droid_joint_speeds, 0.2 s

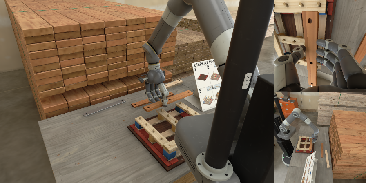R joints -12 36 2 105 -20 62 -18, 520 106 132, -22 -9 -97, 92 31 -24, 34, tips 0 -59 178, 30 -3 168, 0 -3 167, -30 -3 167. Torso joints 855. Base. Camera -364 429 701, 85 -20 -48, -23 -97 0

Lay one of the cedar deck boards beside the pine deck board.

[-0.13, -0.42, 0.01, 0.82, 0.10, -0.41, 0.32, 0.88, 0.000, 0.000, 0.000, 0.000, 0.000, 0.000, 0.000, 0.000, 0.000, 0.000, 0.000, 0.000, 0.000, 0.000, 0.000, 0.00]
